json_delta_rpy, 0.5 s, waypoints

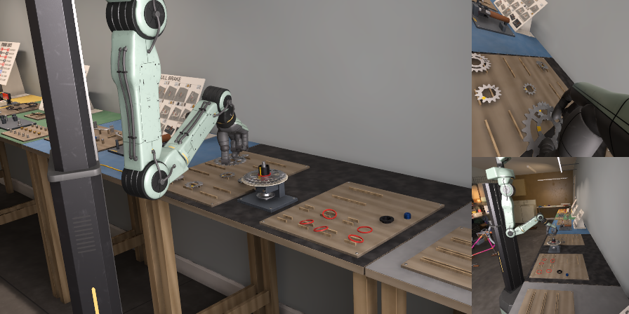R 350 281 114, 1 0 -100, 57 82 1, 25, tips 22 26 129, 22 85 131, 8 54 79, -13 50 70. Base. Camera -66 -1510 691, 22 93 -29, 96 -26 -8

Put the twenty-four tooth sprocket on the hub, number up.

{"arm": {"position": {"x": 61.6, "y": -64.5, "z": 27.2}, "rotation": {"roll": -0.5, "pitch": -0.8, "yaw": 15.6}, "grip": 0.08, "thumb": {"thumb_x": 0.0, "thumb_y": 2.6, "thumb_z": -1.7}, "index": {"index_x": 0.7, "index_y": -4.9, "index_z": -1.8}, "middle": {"middle_x": 0.0, "middle_y": 0.0, "middle_z": -0.1}, "ring": {"ring_x": 0.0, "ring_y": 0.0, "ring_z": 0.4}}}
